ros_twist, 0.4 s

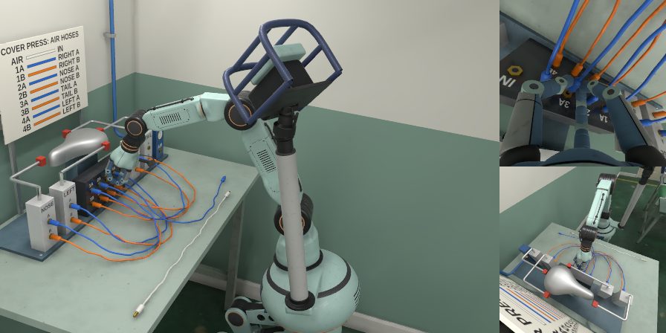R 594 50 111, 36 0 -93, -1 100 0, 6, tips 0 -24 145, 2 1 145, -7 1 147. Base. Camera -205 1296 919, 23 -87 -44, -95 -30 10

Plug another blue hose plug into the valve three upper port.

twist: {linear: {x: 0.025, y: 0.000, z: 0.001}, angular: {x: -0.01, y: -0.01, z: 0.01}}
gripper: {position: 0.019}
thumb: {thumb_x: 0.000, thumb_y: 0.000, thumb_z: 0.000}
index: {index_x: 0.000, index_y: 0.000, index_z: 0.000}
middle: {middle_x: 0.000, middle_y: 0.000, middle_z: 0.000}
cmd_vel: {linear: {x: 0.000, y: 0.000}, angular: {z: 0.000}}
